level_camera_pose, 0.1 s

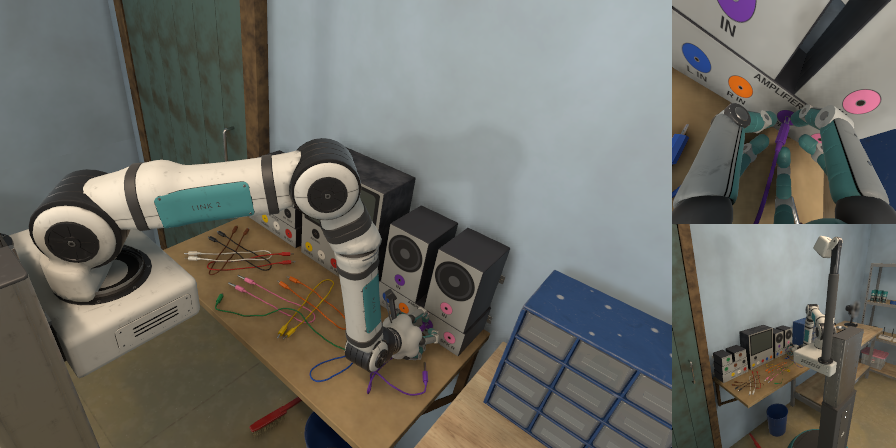R 264 805 765, 62 42 66, 60 28 -75, 39, tips 0 -28 146, 26 -9 147, 16 22 146, -17 22 146, -26 -8 146. Base. Camera 853, 4 55 83, 100 -7 0
R566701441562542566560528425039t500500500i500500500m500500500r500500500l500500500 B500500500

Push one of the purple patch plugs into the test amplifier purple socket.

R566702441562543566560528425035t500502500i497501500m499498500r502498500l503501500
